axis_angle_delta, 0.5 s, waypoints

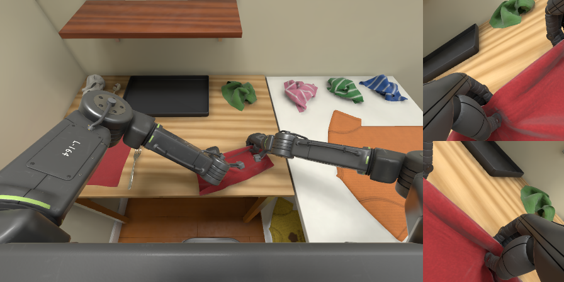R 488 -162 864, -1 7 -100, 93 36 1, 0, tips 14 39 101, 18 51 105, 3 53 104, -11 51 103, -23 52 92. L 435 -25 867, 5 -15 -99, -97 -24 -2, 3, tips 12 -38 100, 18 -52 105, 3 -55 105, -11 -54 103, -23 -52 92. Base. Head 0 57. Camera 123 -1 1503, 54 0 -84, 0 -100 0

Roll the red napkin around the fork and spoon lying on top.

right position: 0.0 0.0 0.0; gripper: 0.0; thumb: 0.1 1.5 -0.7; index: -0.1 -1.2 -0.4; middle: 0.0 -0.5 -0.1; ring: 0.0 -0.2 0.0; little: 0.0 -0.2 0.0
left position: 0.0 0.0 -0.2; rotation: 0.39 0.19 0.90 0.3; gripper: 0.0; thumb: 0.4 -1.6 -0.8; index: -0.1 1.4 -0.5; middle: 0.0 0.8 -0.3; ring: 0.1 0.7 -0.2; little: 0.1 0.1 0.0
base: 0.0 0.0 0.0
